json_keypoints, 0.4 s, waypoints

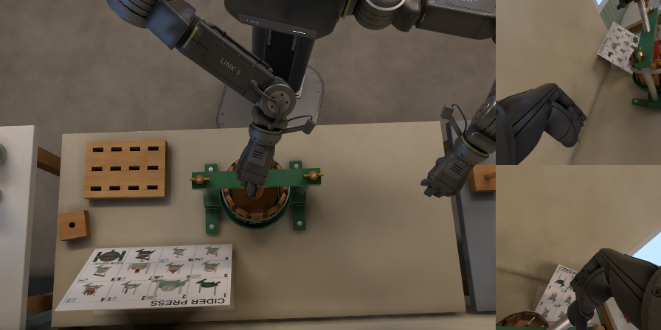R 532 52 1168, 33 5 -94, 94 -12 32, 0, tips 17 37 68, 15 38 104, 5 37 63, -8 34 55, -19 32 50. L 432 400 1142, 10 -3 -99, -94 34 -10, 0, tips 18 -37 67, 15 -40 105, 5 -37 62, -8 -34 55, -19 -32 50. Base. Camera 675 64 2048, -20 -5 -98, -24 97 0
{"right": {"points": [492.3, 45.9, 1281.3, 522.3, 53.1, 1164.9, 541.1, 50.6, 1171.3], "thumb": [17.4, 36.8, 67.7], "index": [14.8, 38.0, 103.9], "middle": [5.2, 36.6, 62.5], "ring": [-8.1, 33.7, 55.3], "little": [-19.1, 32.3, 50.0]}, "left": {"points": [421.0, 403.7, 1261.1, 423.0, 403.2, 1140.7, 441.7, 396.4, 1142.7], "thumb": [17.7, -37.2, 67.4], "index": [14.8, -40.2, 104.7], "middle": [4.7, -37.0, 62.0], "ring": [-8.3, -34.1, 55.3], "little": [-18.5, -32.3, 49.9]}, "base": [0.0, 0.0, 0.000]}

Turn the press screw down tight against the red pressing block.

{"right": {"points": [443.7, -7.2, 1281.3, 473.7, -0.2, 1164.9, 492.5, -2.7, 1171.3], "thumb": [17.8, 37.2, 67.6], "index": [13.8, 40.3, 104.8], "middle": [5.2, 36.6, 62.4], "ring": [-8.2, 33.4, 55.5], "little": [-19.1, 32.3, 49.9]}, "left": {"points": [419.6, 403.7, 1261.7, 421.8, 403.5, 1141.3, 440.5, 396.6, 1143.3], "thumb": [18.6, -37.8, 67.1], "index": [14.8, -40.3, 104.8], "middle": [4.7, -37.0, 61.9], "ring": [-8.3, -34.1, 55.2], "little": [-18.4, -32.3, 49.9]}, "base": [-0.4, 0.5, 0.000]}
